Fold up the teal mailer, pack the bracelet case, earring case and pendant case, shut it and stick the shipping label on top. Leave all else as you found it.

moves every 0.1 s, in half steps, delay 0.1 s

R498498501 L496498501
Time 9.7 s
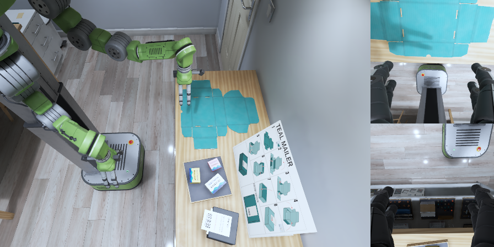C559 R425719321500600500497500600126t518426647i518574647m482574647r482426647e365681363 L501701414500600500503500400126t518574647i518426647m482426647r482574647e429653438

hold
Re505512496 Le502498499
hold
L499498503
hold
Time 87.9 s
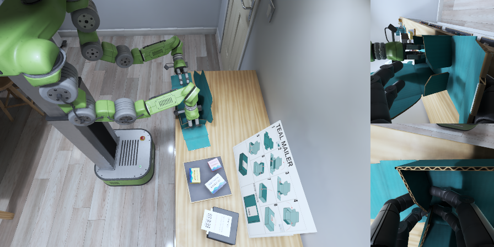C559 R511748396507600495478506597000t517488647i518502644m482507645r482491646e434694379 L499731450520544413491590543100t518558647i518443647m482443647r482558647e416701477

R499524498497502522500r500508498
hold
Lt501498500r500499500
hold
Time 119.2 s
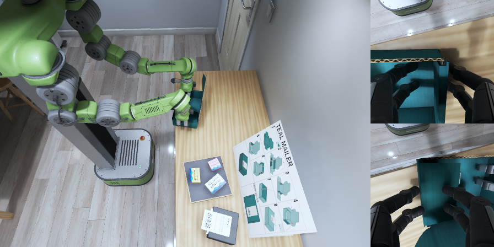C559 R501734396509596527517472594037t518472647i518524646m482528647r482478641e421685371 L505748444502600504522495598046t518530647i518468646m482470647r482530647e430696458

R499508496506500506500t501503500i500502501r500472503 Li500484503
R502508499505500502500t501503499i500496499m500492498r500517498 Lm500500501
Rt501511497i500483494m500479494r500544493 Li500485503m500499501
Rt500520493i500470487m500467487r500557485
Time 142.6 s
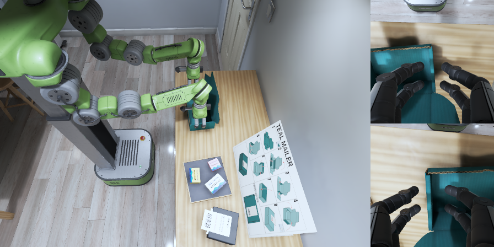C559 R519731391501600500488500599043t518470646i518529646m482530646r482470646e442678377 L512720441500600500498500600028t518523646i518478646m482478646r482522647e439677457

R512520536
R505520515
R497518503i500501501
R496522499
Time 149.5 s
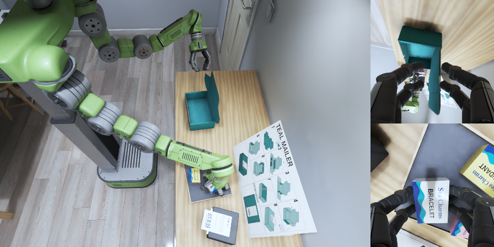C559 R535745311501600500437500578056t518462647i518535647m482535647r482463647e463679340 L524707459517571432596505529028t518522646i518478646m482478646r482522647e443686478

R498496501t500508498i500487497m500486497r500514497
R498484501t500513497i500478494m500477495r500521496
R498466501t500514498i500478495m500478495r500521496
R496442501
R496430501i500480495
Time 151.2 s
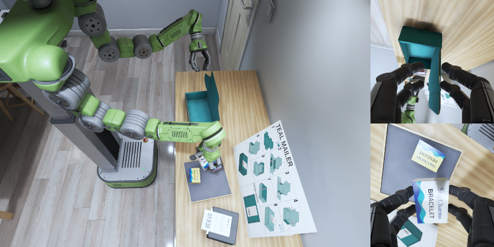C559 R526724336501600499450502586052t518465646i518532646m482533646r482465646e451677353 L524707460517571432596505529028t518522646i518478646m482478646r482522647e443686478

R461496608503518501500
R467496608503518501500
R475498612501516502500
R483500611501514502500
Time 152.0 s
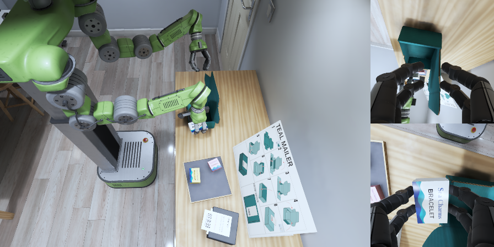C559 R515723380500600499471501596052t518465646i518532646m482533646r482465646e440676370 L524708460517571432596505529028t518522646i518478646m482478646r482522647e443686478

R488502612502514499500
R489500611502514499500
R491500609502512499500
R496504605502512499500
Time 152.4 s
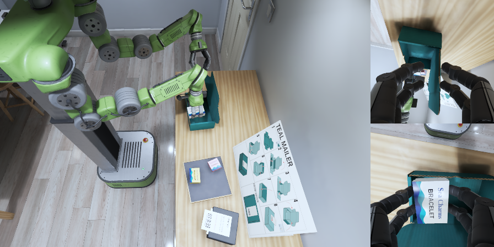C559 R514724404500600499481501598052t518465646i518532646m482533646r482465646e442674379 L524707460517571432596505529028t518522646i518478646m482478646r482522647e443686478

R515528581502510499500
R535554553502506499500
R534582524
R519594506
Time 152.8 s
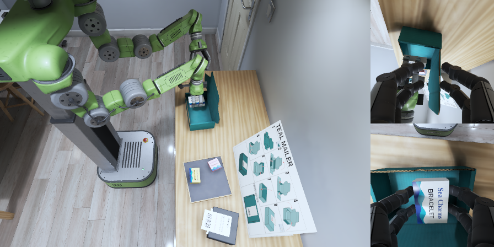C559 R517730422500600499488501599052t518465646i518532646m482533646r482465646e448673388 L524707460517571432595505529028t518522646i518478646m482478646r482522647e443686478

R505570496
R500536494
R498516494501500497500
R497516497
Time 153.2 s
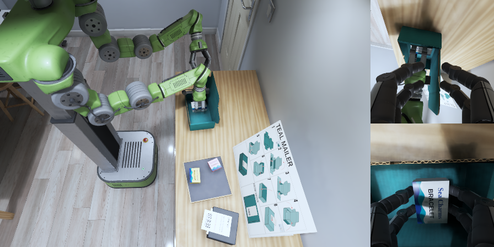C559 R520744423500600499488501599052t518465646i518532646m482533646r482465646e450678389 L524708460517571432596505529028t518522646i518478646m482478646r482522647e443686478

R499508498
R499502498
hold
hold
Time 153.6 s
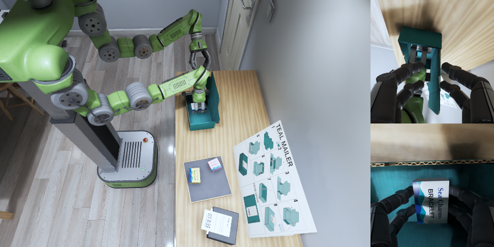C559 R519746423500600499488501599052t518465646i518532646m482533646r482465646e450679389 L524708460517571432596505529028t518522646i518478646m482478646r482522647e443686478

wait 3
R499500496
hold
hold
R497498497
hold
Rt500507499i500490498m500490498r500511498
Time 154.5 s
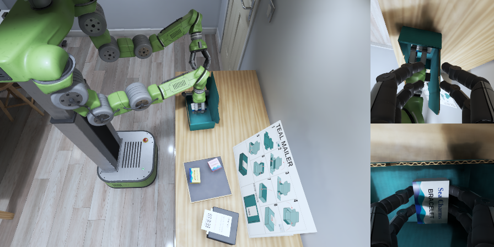C559 R519746422500600499488501599052t518465646i518532646m482533646r482465646e450679388 L524708460517571432596505529028t518522646i518478646m482478646r482522647e443686478

Rt500501500i500499500m500499500r500501500
Rt500499500i500501500m500501500r500499500
Rt500498500i500501500m500501500r500498500
Rt500498500i500501500m500501500r500498500
Rt500498500i500502500m500502500r500498500
Rt500495500i500508500m500507500r500495500
Rt500496500i500507500
Rr500497500
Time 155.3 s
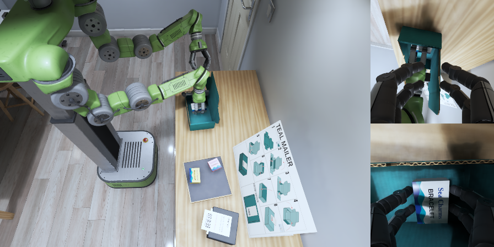C559 R519746422500600499488501599063t518459647i518539646m482539646r482460646e450679388 L524708460517571432596505529028t518522646i518478646m482478646r482522647e443686478

Ri500502500
hold
R497500499
R497498499506500500500
R497494497517500501500
R496490495526500502500
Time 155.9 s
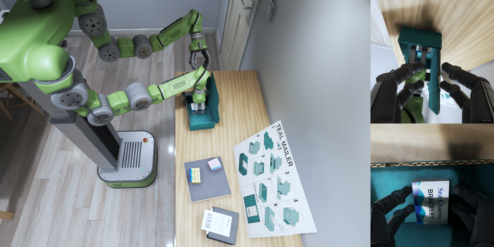C559 R519746422500600500488500599068t518458647i518542646m482542646r482458646e450679388 L524708460517571432596505529028t518522646i518478646m482478646r482522647e443686478

R496490493528500503500
R496490495531500504500
R497492497531500504500
R497492499528500503500
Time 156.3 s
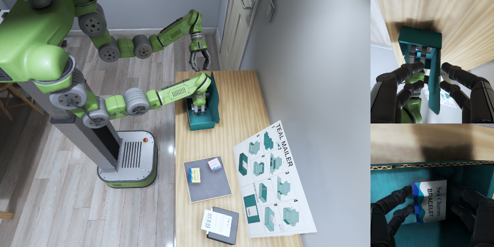C559 R519744423498598520488480597068t518458647i518542646m482542646r482458646e448681382 L524707460517571432596505529028t518522646i518478646m482478646r482522647e443686478

R498492501528500503500
R498490507531500504500
R496492514535500505500
R494492515534500505500
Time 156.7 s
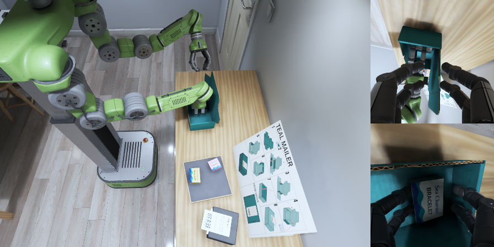C559 R519743424496591540489459591068t518458647i518542646m482542646r482458646e447683377 L524707460517571432596505529028t518522646i518478646m482478646r482522647e443686478

R496492512528500503500
R497480499
R501458483497500499500
R501452478489500498500
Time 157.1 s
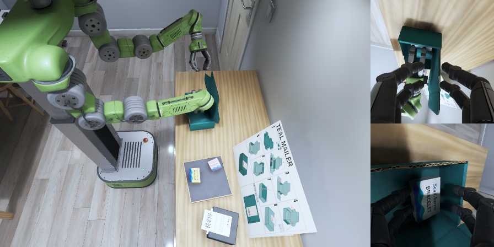C559 R518740427493582557490443582068t518458647i518542646m482542646r482458646e447684374 L524708460517571432596505529028t518522646i518478646m482478646r482522647e443686478

R498472488
R497494497496500501500
hold
hold
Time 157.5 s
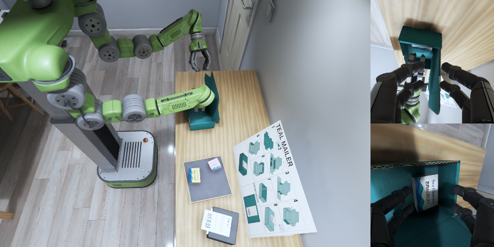C559 R519734424494585553490447584068t518458647i518542646m482542646r482458646e447681374 L524707460517571432596505529028t518522646i518478646m482478646r482522647e443686478

R487462475489500499500t500495500i500506500m500506500r500494500e492494496
R477428446478498497500t500491500i500509500m500509500r500491500e483476493 Le503502501
R479430419473496495500
R485458401473494496500
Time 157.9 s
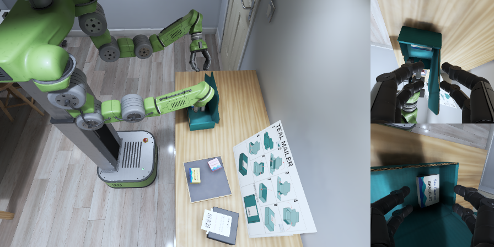C559 R517728419495589546489454588077t518454647i518546647m482546646r482454646e444679374 L524708460517571432596505529028t518522646i518478646m482478646r482522647e443686478

R495482392473492496500
R502494387473492496500
R503500385473492496500
R501500386473492496500
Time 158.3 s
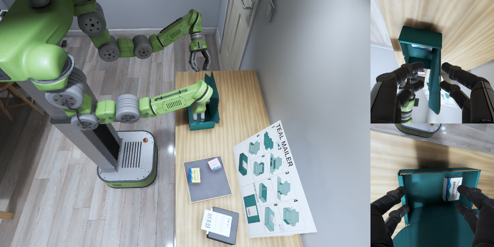C559 R516722397497596529484471594086t518449647i518551646m482551646r482450646e442676369 L524707460517571432596505529028t518522646i518478646m482478646r482522647e443686478

R501498386475492496500
R501500386475492496500
R505502386475490496500
R512504388478490497500
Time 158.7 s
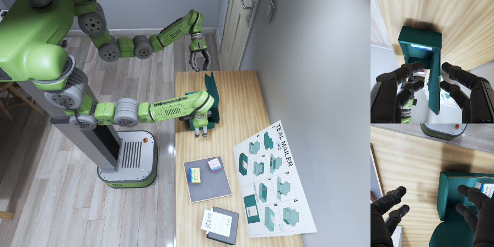C559 R517723377498599515479485597086t518449647i518551646m482551646r482449646e442676365 L524708460517571432596505529028t518522646i518478646m482478646r482522647e443686478

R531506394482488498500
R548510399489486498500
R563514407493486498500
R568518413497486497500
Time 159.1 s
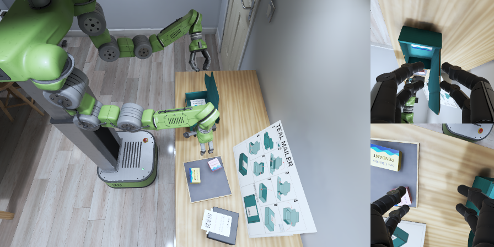C559 R523724352499600501469499595086t518449647i518551646m482551646r482449646e448677359 L524707460517571432595505529028t518522646i518478646m482478646r482522647e443686478

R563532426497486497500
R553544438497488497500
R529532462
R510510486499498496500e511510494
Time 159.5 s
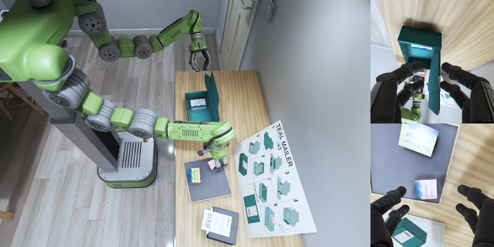C559 R536731336499600500461499592086t518449647i518551646m482551646r482449646e461675352 L524708459517571432595505529028t518522646i518478646m482478646r482522647e443686478

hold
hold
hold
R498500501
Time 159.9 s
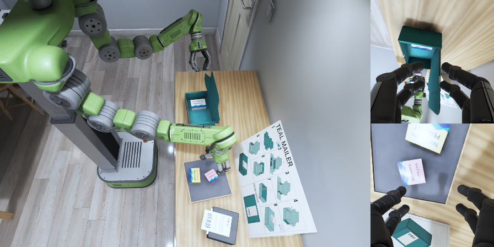C559 R538733335500600500460500592086t518449647i518551646m482551646r482449646e462677351 L524707460517571432596505529028t518522646i518478646m482478646r482522647e443687478

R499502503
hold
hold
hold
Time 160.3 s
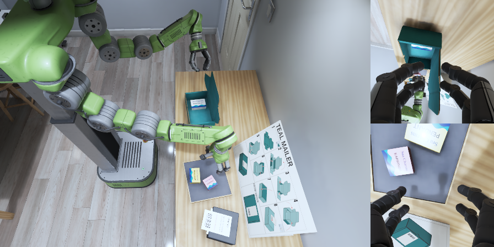C559 R538733335500600500460500592086t518449647i518551646m482551646r482449646e462677351 L524708459517571432596505529028t518522646i518478646m482478646r482522647e443687478

R490498470500494500500t500507500i500495500m500494500r500506500
R481500437500490500500
R475502420500488500500i500495500
R473504422500490500500t500501500m500497500
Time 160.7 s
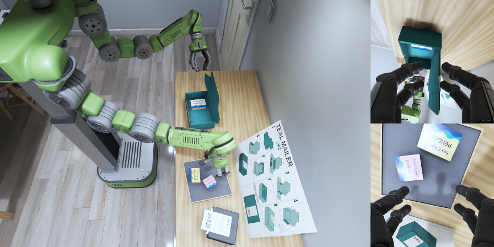C559 R536733327500600500456500590076t518455647i518547646m482546646r482454646e462677348 L524708460517571432596505529028t518522646i518478646m482478646r482522647e443687478

R477514432500490500500t500504500i500491500m500491500r500509500
R481526445500492500500t501500500i500498500m500499500r500501500
R490522470t500502500i500493500m500494500r500506500
Rt500499500i500503500m500503500r500497500
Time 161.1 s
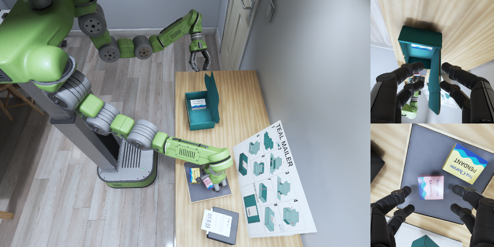C559 R532738314500600501450499587069t519457647i518542646m482541646r482459646e460679342 L524707459517571432596505529028t518522646i518478646m482478646r482522647e443687478

R498498501
hold
hold
hold
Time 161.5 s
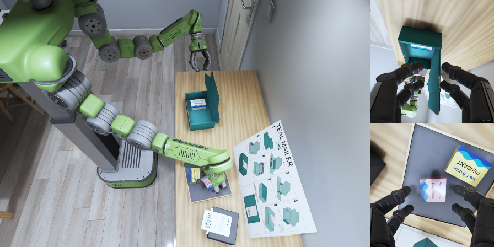C559 R532738313500600500450500586072t518456647i518544647m482543646r482457646e460679341 L524707460517571432596505529028t518522646i518478646m482478646r482522647e443687478

R498496501
R496496501
hold
hold
hold
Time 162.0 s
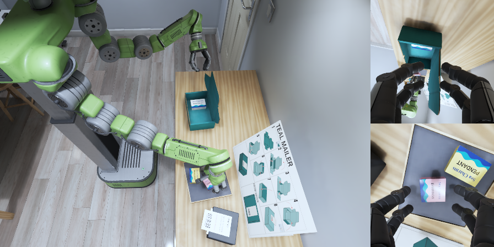C559 R532738313500600500450500587072t518456647i518544646m482543646r482457646e460679341 L524707459517571432596505529028t518522646i518478646m482478646r482522647e443687478

R497516499t500505500i500495500m500495500r500505500
R497534499
R496540501t500505500i500495500m500495500r500505500
R498528501t500505500i500495500m500495500r500505500
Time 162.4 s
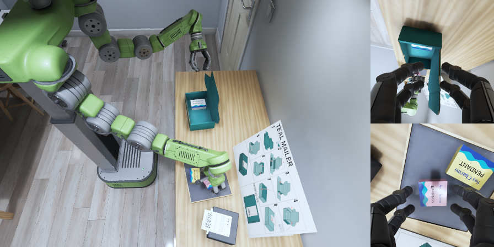C559 R532742313500600500450500587064t518460647i518540646m482540646r482460646e460681341 L524707459517571432596505529028t518522646i518478646m482478646r482522647e443687478

R498514501t500505500i500495500m500495500r500505500
Rt500505500i500495500m500495500r500505500
R496498501499502498500t500505500i500495500m500495500r500505500
Rt500505500i500495500m500495500r500505500
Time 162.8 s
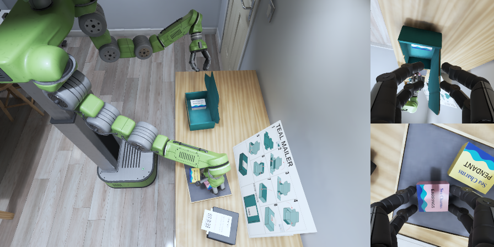C559 R532745313500600500450500587054t518466647i518535647m482535646r482465646e460682341 L524707459517571432596505529028t518522646i518478646m482478646r482522647e443687478

Rt500505500i500495500m500495500r500505500
Rt500501500i500499500m500499500r500501500
Rt500505499i500492499m500492499r500508499
R498496501t500511497i500484496m500484496r500515496
R498484501t500515496i500478494m500478494r500521494
R498466501m500480495
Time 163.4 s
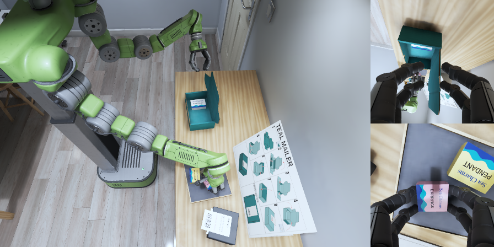C559 R532745313500600500451500587048t518469647i518532647m482532646r482468647e459682341 L524707459517571432596505529028t518522646i518478646m482478646r482522647e443687478

R496444501i500480495
R497432503r500519495
R498450501
R498478501
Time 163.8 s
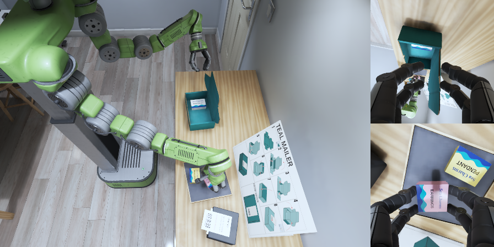C559 R532735313501600500451501587046t518470646i518531646m482531646r482469646e459679342 L524707459517571432596505529028t518522646i518478646m482478646r482522647e443687478

hold
hold
R492470520500502500500
R483444544500504500500
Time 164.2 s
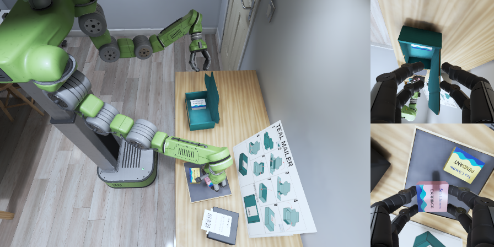C559 R532733313501600500451500587046t518470646i518531646m482531646r482469646e459677341 L524707459517571432596505529028t518522646i518478646m482478646r482522647e443687478

R475448574500508500500
R467474594501512502500
R466490605501514502500
R466494605501514502500
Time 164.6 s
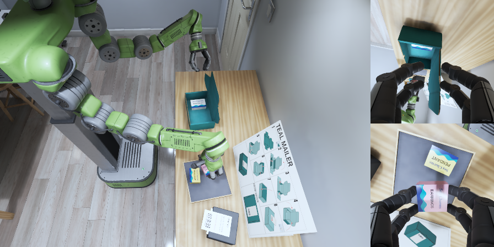C559 R528725326501600499455501589046t518470646i518531646m482531646r482469646e454677348 L524707459517571432596505529028t518522646i518478646m482478646r482522647e443687478

R466496605501512502500
R465496603503512501500e466506543
R468494604503514501500e474506541
R475496606503514501500e481502538
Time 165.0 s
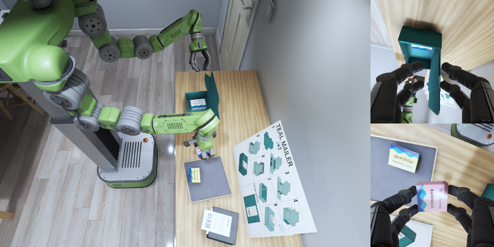C559 R521724347501600499464501593046t518470646i518531646m482531646r482469646e445678358 L524708460517571432596505529028t518522646i518478646m482478646r482522647e443687478

R482498608501512502500e486494539 Le502500499
R486502608501512502500
R488502608503512501500
R490502607503512501500
